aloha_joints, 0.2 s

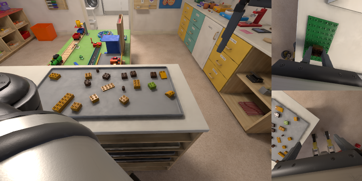R joints 125 10 -95 80 -56 97 -109, 404 8 317, 0 0 -100, 0 -100 0, 110. L joints 72 140 -108 80 -70 64 -115, -70 676 40, 0 0 -100, 75 66 0, 30. Torso joints 356. Base. Head 40 46. Camera 102 52 431, 53 45 -72, 64 -76 0
[1.258, 2.441, -1.892, 1.404, -1.216, 1.111, -2.006, 0.28, 2.179, 0.176, -1.654, 1.399, -0.985, 1.699, -1.906, 1.00, 0.356, 0.000, 0.000, 0.000, 0.701, 0.800]

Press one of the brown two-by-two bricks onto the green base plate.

[1.262, 2.439, -1.900, 1.407, -1.219, 1.104, -2.007, 0.19, 2.179, 0.176, -1.654, 1.399, -0.985, 1.699, -1.906, 1.00, 0.356, 0.000, 0.000, 0.000, 0.698, 0.800]
